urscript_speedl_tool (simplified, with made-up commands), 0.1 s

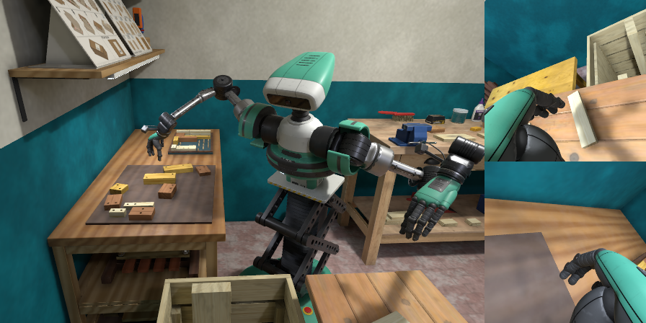R -404 557 1403, -3 100 1, -67 -3 74, 63, tips 15 8 124, 24 85 126, 7 86 125, -10 41 66, -21 39 60. L 470 449 688, -1 100 -1, 85 2 53, 96, tips 15 12 123, 21 -106 124, 4 -106 125, -13 -107 122, -28 -104 102. Base. Camera 649, 1 38 92, 100 -3 0

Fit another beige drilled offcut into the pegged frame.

right: speedl(in_tool([0.226, -0.165, 0.005, 0.04, 0.03, -0.57]), a=5)
right: rq_move(89)
right: set_thumb([0.000, 0.000, 0.000])
right: set_index([0.000, 0.000, 0.000])
right: set_middle([0.000, 0.000, 0.000])
right: set_ring([0.000, 0.000, 0.000])
right: set_little([0.000, 0.000, 0.000])
left: speedl(in_tool([0.000, 0.000, 0.000, 0.00, 0.00, 0.00]), a=5)
left: rq_move(0)
left: set_thumb([0.000, 0.000, 0.000])
left: set_index([0.000, 0.000, 0.000])
left: set_middle([0.000, 0.000, 0.000])
left: set_ring([0.000, 0.000, 0.000])
left: set_little([0.000, 0.000, 0.000])
set_base([0.000, 0.000, 0.00])
